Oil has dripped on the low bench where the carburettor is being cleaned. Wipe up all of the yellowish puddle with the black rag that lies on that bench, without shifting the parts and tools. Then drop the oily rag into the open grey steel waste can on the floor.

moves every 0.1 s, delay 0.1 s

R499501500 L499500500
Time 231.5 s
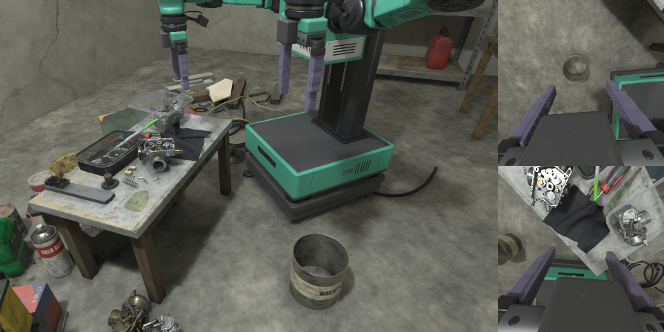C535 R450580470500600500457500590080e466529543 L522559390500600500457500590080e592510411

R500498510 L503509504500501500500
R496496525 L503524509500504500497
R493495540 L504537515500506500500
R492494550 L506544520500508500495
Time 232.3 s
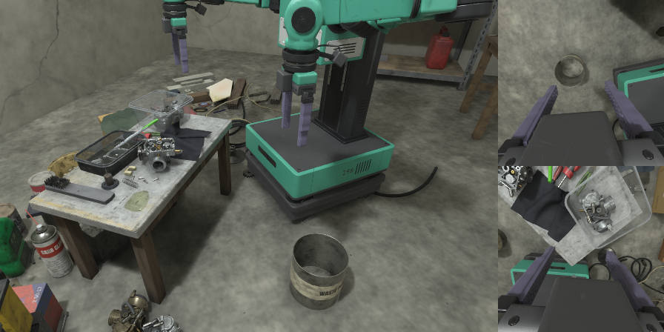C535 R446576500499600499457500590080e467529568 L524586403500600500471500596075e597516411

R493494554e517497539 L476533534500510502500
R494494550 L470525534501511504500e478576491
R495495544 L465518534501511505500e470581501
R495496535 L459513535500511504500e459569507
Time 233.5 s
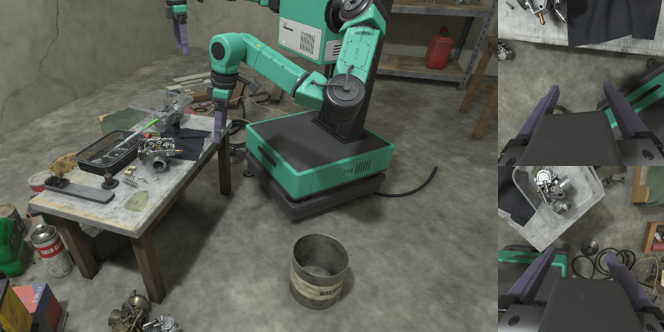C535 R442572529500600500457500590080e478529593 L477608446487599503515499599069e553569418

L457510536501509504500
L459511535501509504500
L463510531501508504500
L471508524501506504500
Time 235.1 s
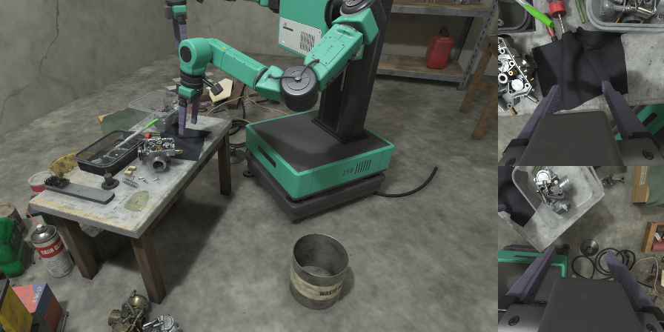C535 R441573530500600500457500590080e478529593 L452614466480598507533500594066e531569434

L500502501
L499513501
L499527502
L499531502
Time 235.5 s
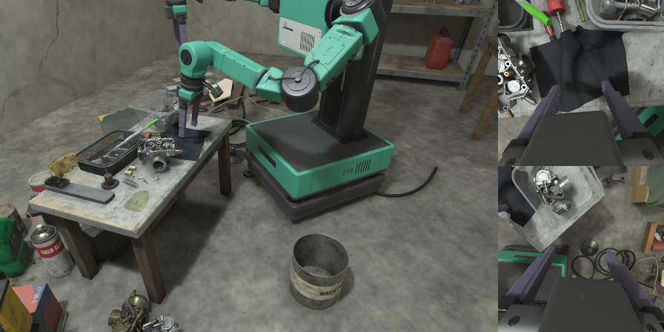C535 R441573530500600500457500590080e478529593 L452617466481598507533500595066e531570434

L499527502
L500517502
L500509501500500500497
L500506500
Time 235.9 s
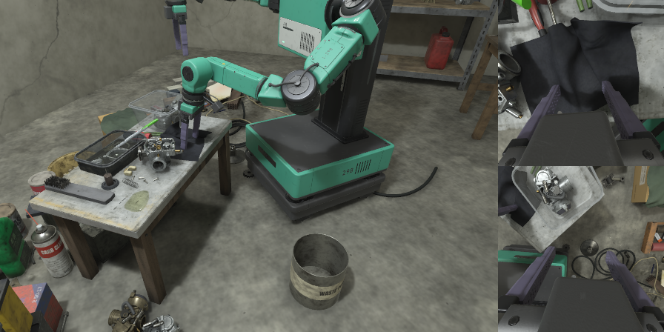C535 R441573530500600500457500590080e478529593 L452627467481598507533500594066e532573436

L500507500
hold
L500506499499500500490
L500505499499500500490
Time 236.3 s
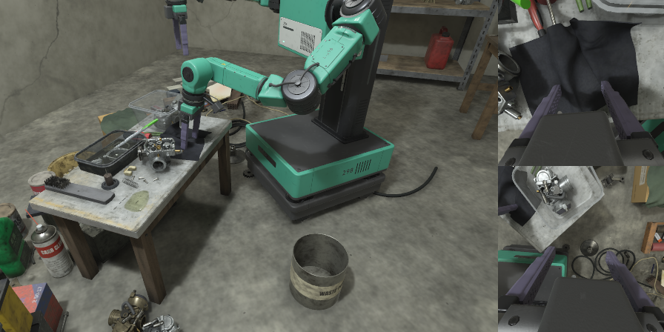C535 R441572530500600500457500590080e478529593 L452627467480598508533499594054e532573437

L501505499499500500490
L500505499499500499490
L500505499499500499490
L500506499499500500490
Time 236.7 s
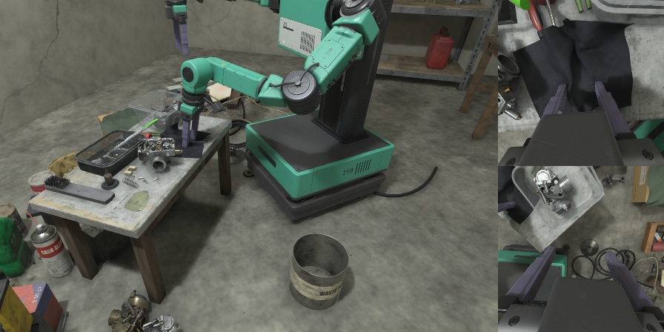C535 R441572530500600500457500590080e478529593 L451627467481598508533499594035e532573437

L501505499499500500490
L501505499499500499490
L501506499499500499490
L501506499499500500490
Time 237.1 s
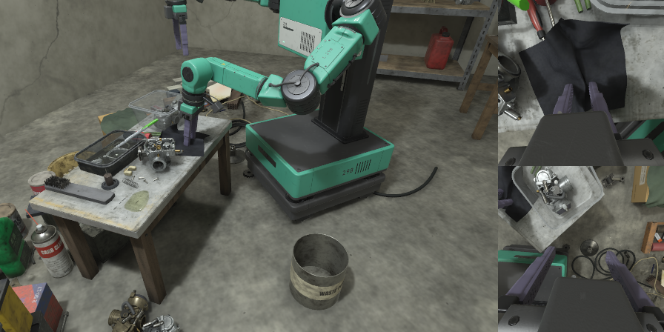C535 R441572530500600500457500590080e478529593 L452627467481598508533499594016e532573437

L501505498499500500492
L501506498499500499492
hold
L500505499
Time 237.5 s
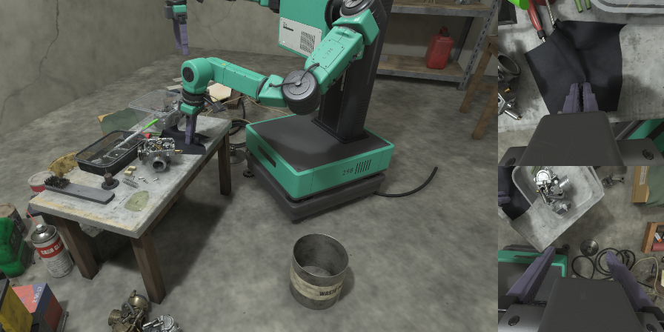C535 R441572530500600500457500590080e478529593 L452627467480598508534499594006e532573437

hold
hold
hold
hold
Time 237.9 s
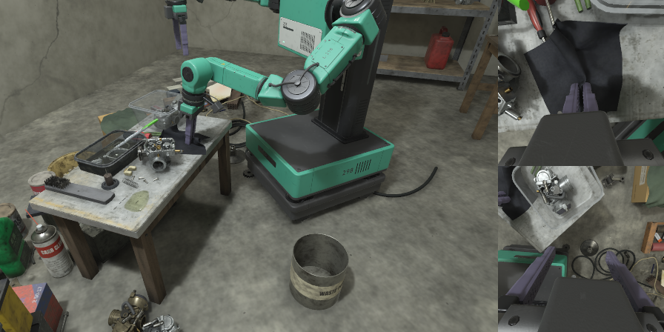C535 R441572530500600500457500590080e478529593 L452627467480598508534499594006e532573437

hold
hold
hold
hold
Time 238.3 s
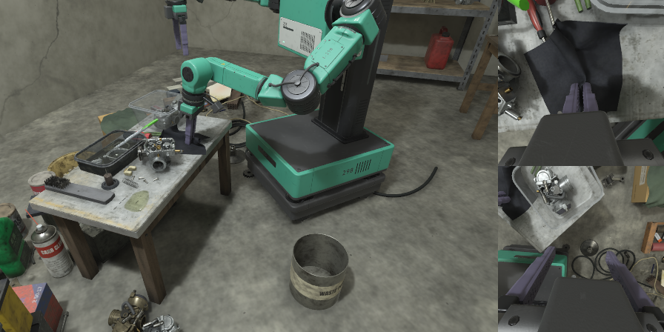C535 R441572530500600500457500590080e478529593 L452627467481598507534499594006e532573437

hold
hold
hold
hold
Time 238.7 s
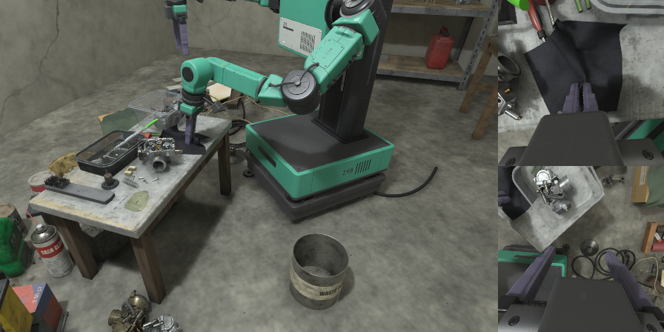C535 R441572530500600500457500590080e478529593 L452627467481598507534500594006e532573437

hold
hold
hold
hold
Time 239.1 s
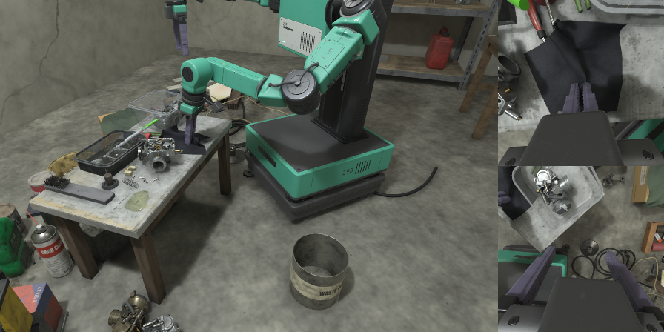C535 R441572530500600500457500590080e478529593 L452627467481598507534500594006e532573437

hold
hold
hold
hold
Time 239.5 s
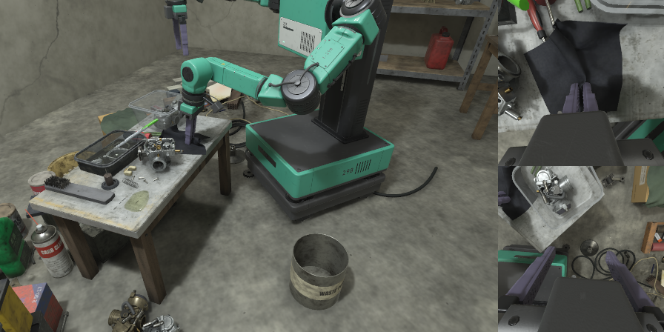C535 R441572530500600500457500590080e478529593 L452627467481598507534500594006e532573437

hold
hold
hold
hold
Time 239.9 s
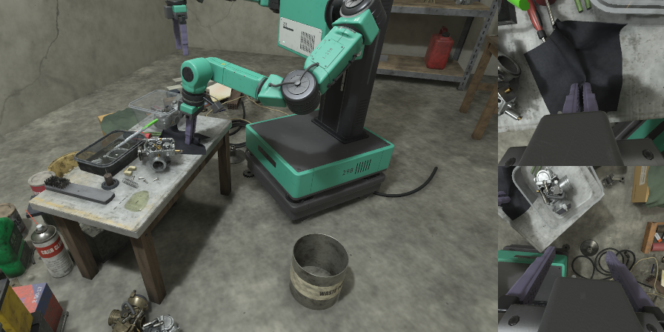C535 R441572530500600500457500590080e478529593 L452627467481598507534500594006e532573437

hold
hold
hold
hold
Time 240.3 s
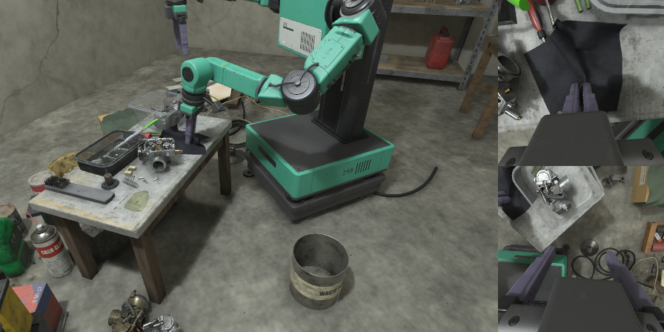C535 R441572530500600500457500590080e478529593 L452627467481598507534500594006e532573437

hold
hold
hold
hold
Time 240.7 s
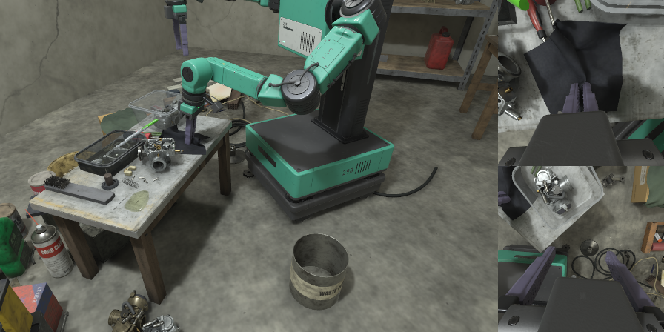C535 R441572530500600500457500590080e478529593 L452627467481598507534500594006e532573437

hold
hold
hold
hold
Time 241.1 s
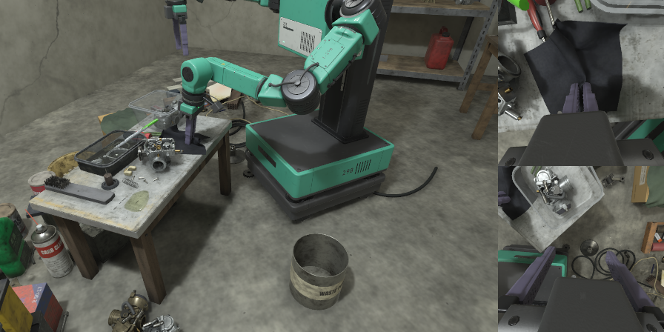C535 R441572530500600500457500590080e478529593 L452627467481598507534500594006e532573437

hold
hold
L503494498499499500500
L506481497
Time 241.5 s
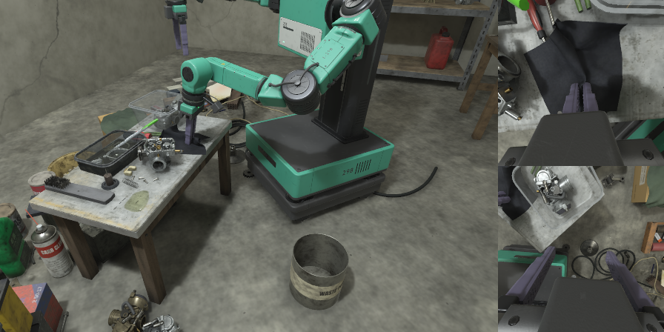C535 R441572530500600500457500590080e478529593 L452627467481598507533500594006e532573437

L508464496
L511454493499499500500
L515452488500497501500
L519454482500495502500
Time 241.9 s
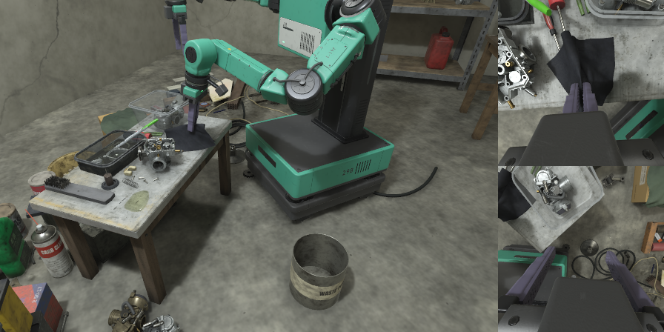C535 R441573530500600500457500590080e478529593 L456611465479598506532501595006e534571433

L523459475499493502500e516492477
L524466469499492503500e522486470
L521476460499490504500e528486469
L516487452500489504500
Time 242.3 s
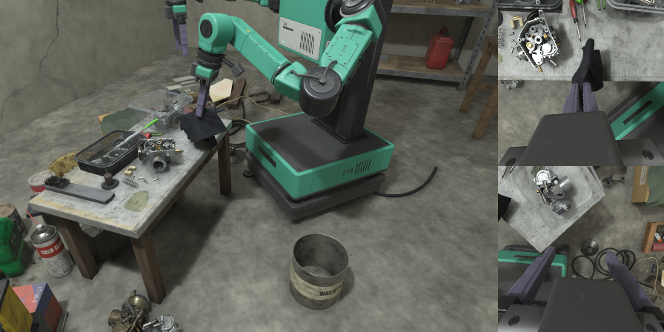C535 R441573530500600500457500590080e478529593 L465595453474596503522503598006e541567423

L510498448500488504500
L504505446499488505500
L500510446499488505500
L498512446499489505500
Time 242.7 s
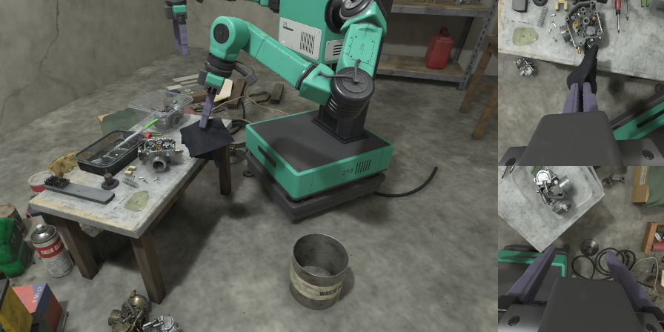C535 R441573530500600500457500590080e478529593 L469595431467594497504504600006e554564414

L495514447499489505500
L492515448499488506500e512503499
L488517450499487506500
L485519451499487506500
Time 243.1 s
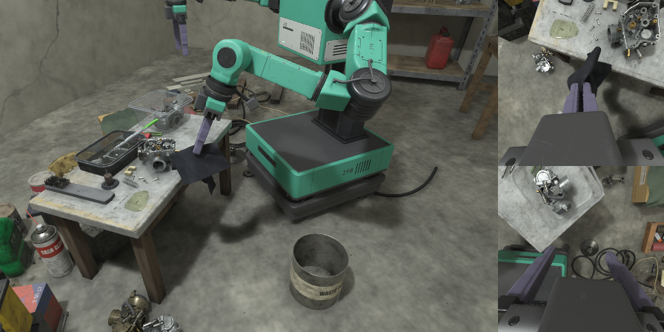C535 R441573530500600500457500590080e478529593 L467601409461591491487504599006e562564412

L482520452499486506500
L479520454498487506500
L476518461498489506500
L472515470499492504500
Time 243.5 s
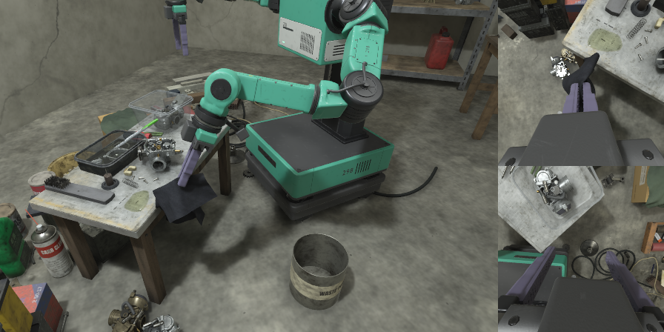C535 R441573530500600500457500590080e478529593 L460610388456588482468504595006e559566414

L467513479
L463512488499499501500
L466510499
L471509509
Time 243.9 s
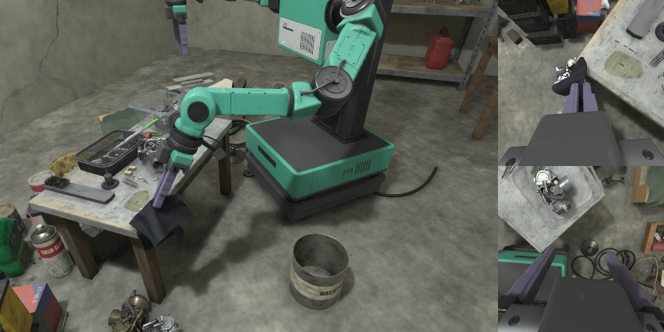C535 R441573530500600500457500590080e478529593 L447616380455587480463502593006e544565419

L476509517
L479508521
L482507520
L485507517
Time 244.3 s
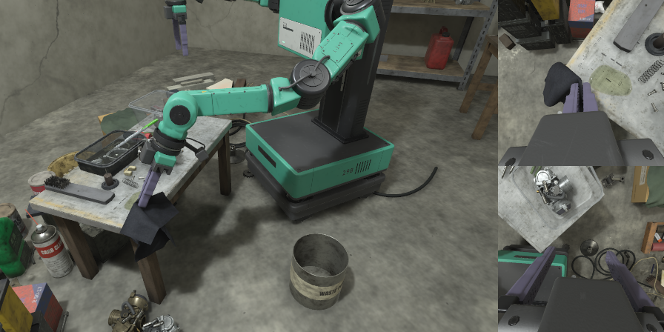C535 R441573530500600500457500590080e478529593 L437620386455587479463503593006e534564426

L491504511
hold
L500500501
hold
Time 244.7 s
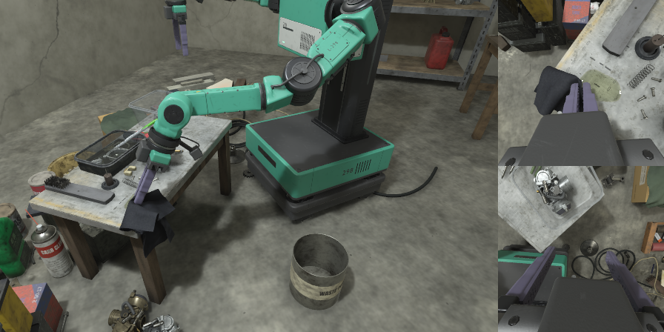C535 R441573530500600500457500590080e478529593 L434621390455587479463503593006e530563429

hold
hold
hold
hold
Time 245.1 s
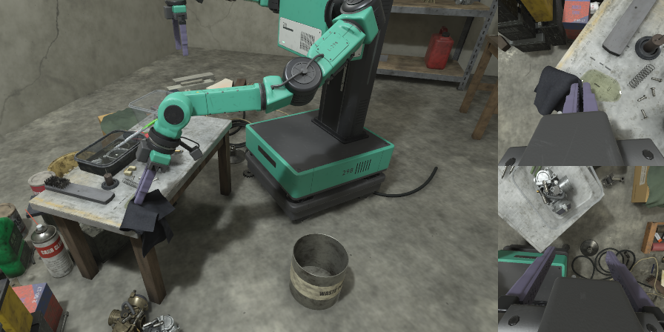C535 R441573530500600500457500590080e478529593 L434621390455587479463503593006e530563429

hold
hold
hold
hold
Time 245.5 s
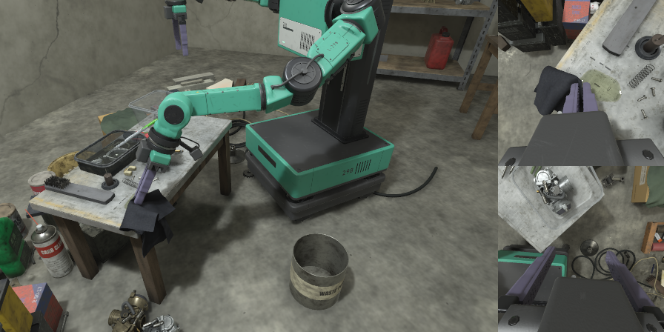C535 R441573530500600500457500590080e478529593 L434621390455587479463503593006e530563429

hold
L498501504
L495501507
L493501508
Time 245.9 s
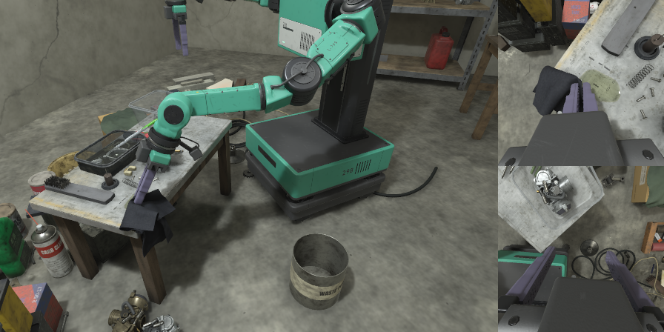C535 R441573530500600500457500590080e478529593 L433622391455587479463503593006e530563429

L494501508500501500500
L494501508
L494501507
L496501506
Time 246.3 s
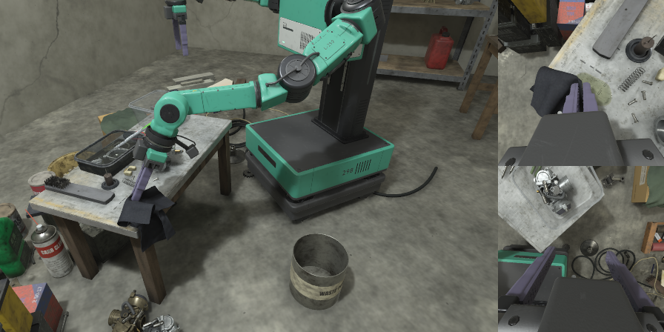C535 R441573530500600500457500590080e478529593 L431622394454587480464503593006e527562432

L497501506
L497501505
L497500504
L497500505
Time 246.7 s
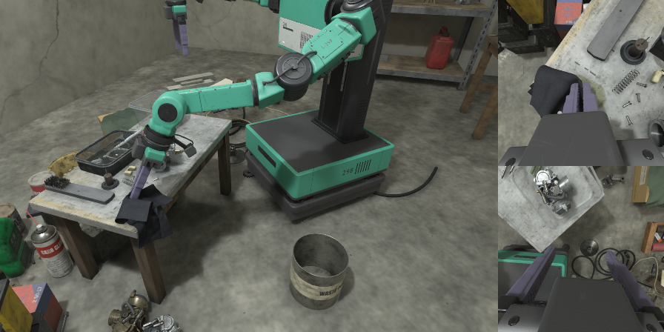C535 R441573530500600500457500590080e478529593 L429623396454587480464503593006e525562434

L497500505
L497500505
L497500505
L497499505
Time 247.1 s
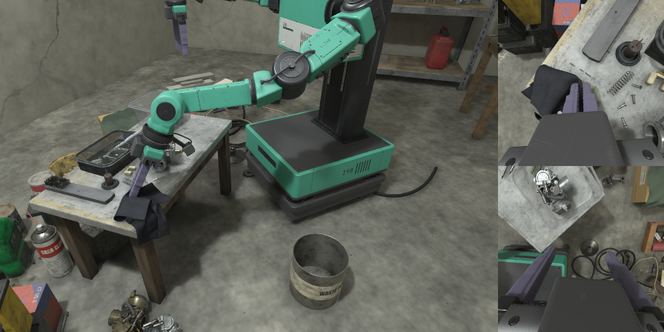C535 R441573530500600500457500590080e478529593 L428623398455587480464503593006e524562435

L497499506
L498500506
L498500506
L498500505
